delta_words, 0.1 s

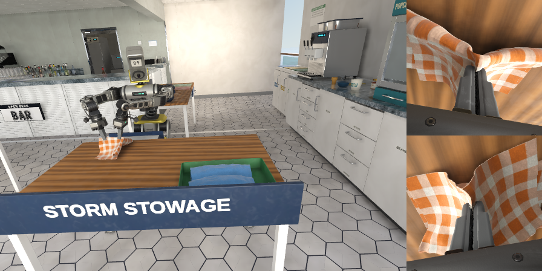R -650 489 1251, 16 99 -1, 3 0 100, 2. L -552 484 1244, -29 96 1, -4 0 -100, 2. Base. Camera 1377, -2 38 93, 100 6 0

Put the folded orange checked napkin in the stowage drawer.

R down 8 open 15 L down 5 close 2
